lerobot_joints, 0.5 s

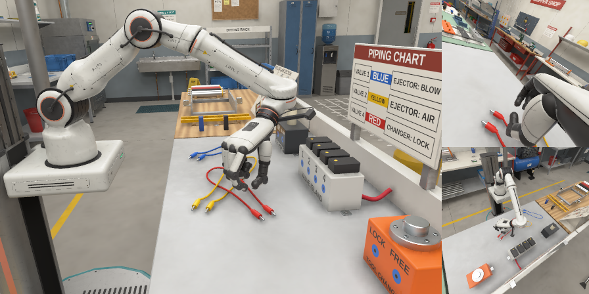R joints 11 47 74 -74 112 110, 590 -272 65, -8 -21 -97, -81 -55 19, 7, tips 25 46 155, 25 87 157, 9 62 106, -15 57 94, -31 55 84. Torso joints 533. Base. Camera 462 -1025 460, 7 94 -34, 100 -9 -3
{"j1.pos": 11.1, "j2.pos": 47.4, "j3.pos": 74.1, "j4.pos": -73.5, "j5.pos": 112.0, "j6.pos": 110.2, "grip.pos": 5, "thumb_x.pos": 24.5, "thumb_y.pos": 46.3, "thumb_z.pos": 154.8, "index_x.pos": 25.0, "index_y.pos": 86.8, "index_z.pos": 156.6, "middle_x.pos": 8.8, "middle_y.pos": 61.9, "middle_z.pos": 105.7, "ring_x.pos": -14.6, "ring_y.pos": 56.7, "ring_z.pos": 93.8, "little_x.pos": -30.7, "little_y.pos": 55.5, "little_z.pos": 84.2, "t1.pos": 532.9, "forward.pos": 0.0, "left.pos": 0.0, "turn_left.pos": 0.0}

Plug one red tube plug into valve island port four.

{"j1.pos": 12.0, "j2.pos": 52.4, "j3.pos": 68.3, "j4.pos": -73.8, "j5.pos": 117.1, "j6.pos": 110.6, "grip.pos": 5, "thumb_x.pos": 24.2, "thumb_y.pos": 45.8, "thumb_z.pos": 154.4, "index_x.pos": 25.1, "index_y.pos": 86.4, "index_z.pos": 156.1, "middle_x.pos": 8.7, "middle_y.pos": 61.9, "middle_z.pos": 105.2, "ring_x.pos": -14.7, "ring_y.pos": 56.7, "ring_z.pos": 94.0, "little_x.pos": -30.0, "little_y.pos": 55.5, "little_z.pos": 83.5, "t1.pos": 533.0, "forward.pos": -0.2, "left.pos": -0.1, "turn_left.pos": 0.0}
